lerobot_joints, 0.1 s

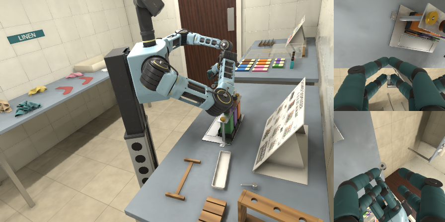R joints 53 5 -61 93 -103 72 116, 375 190 238, -19 71 -68, -65 42 63, 31, tips 19 -23 131, 19 24 131, -19 23 131, -19 -23 131. L joints 98 62 -110 100 -66 78 -74, 428 244 181, -23 -31 -92, -24 -90 36, 0, tips 19 5 131, 19 -8 131, -19 -11 132, -19 8 132. Torso joints 756. Base. Camera 153 -1004 686, -7 89 -46, 99 -1 -17
{"right_j1.pos": 53.4, "right_j2.pos": 4.8, "right_j3.pos": -61.2, "right_j4.pos": 93.2, "right_j5.pos": -102.7, "right_j6.pos": 71.7, "right_j7.pos": 115.7, "right_grip.pos": 28, "right_thumb_x.pos": 18.6, "right_thumb_y.pos": -23.4, "right_thumb_z.pos": 131.2, "right_index_x.pos": 18.6, "right_index_y.pos": 23.8, "right_index_z.pos": 130.7, "right_middle_x.pos": -18.6, "right_middle_y.pos": 23.4, "right_middle_z.pos": 130.9, "right_ring_x.pos": -18.6, "right_ring_y.pos": -23.3, "right_ring_z.pos": 130.9, "left_j1.pos": 97.9, "left_j2.pos": 62.1, "left_j3.pos": -109.7, "left_j4.pos": 99.9, "left_j5.pos": -65.7, "left_j6.pos": 77.7, "left_j7.pos": -74.3, "left_grip.pos": 0, "left_thumb_x.pos": 18.6, "left_thumb_y.pos": 5.1, "left_thumb_z.pos": 130.6, "left_index_x.pos": 18.6, "left_index_y.pos": -8.0, "left_index_z.pos": 130.5, "left_middle_x.pos": -18.6, "left_middle_y.pos": -10.7, "left_middle_z.pos": 131.6, "left_ring_x.pos": -18.6, "left_ring_y.pos": 8.4, "left_ring_z.pos": 131.9, "t1.pos": 755.5, "forward.pos": 0.0, "left.pos": 0.0, "turn_left.pos": 0.0}

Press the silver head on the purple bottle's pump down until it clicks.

{"right_j1.pos": 60.4, "right_j2.pos": 7.6, "right_j3.pos": -59.4, "right_j4.pos": 96.2, "right_j5.pos": -98.4, "right_j6.pos": 80.5, "right_j7.pos": 107.9, "right_grip.pos": 28, "right_thumb_x.pos": 18.6, "right_thumb_y.pos": -23.7, "right_thumb_z.pos": 130.4, "right_index_x.pos": 18.6, "right_index_y.pos": 24.3, "right_index_z.pos": 130.8, "right_middle_x.pos": -18.6, "right_middle_y.pos": 23.5, "right_middle_z.pos": 131.6, "right_ring_x.pos": -18.6, "right_ring_y.pos": -24.1, "right_ring_z.pos": 130.7, "left_j1.pos": 96.6, "left_j2.pos": 63.0, "left_j3.pos": -108.0, "left_j4.pos": 103.1, "left_j5.pos": -56.0, "left_j6.pos": 74.8, "left_j7.pos": -59.8, "left_grip.pos": 0, "left_thumb_x.pos": 18.6, "left_thumb_y.pos": 2.7, "left_thumb_z.pos": 129.2, "left_index_x.pos": 18.6, "left_index_y.pos": -4.7, "left_index_z.pos": 129.1, "left_middle_x.pos": -18.6, "left_middle_y.pos": -3.7, "left_middle_z.pos": 129.4, "left_ring_x.pos": -18.6, "left_ring_y.pos": 1.3, "left_ring_z.pos": 128.9, "t1.pos": 756.0, "forward.pos": -0.1, "left.pos": 0.2, "turn_left.pos": 0.0}
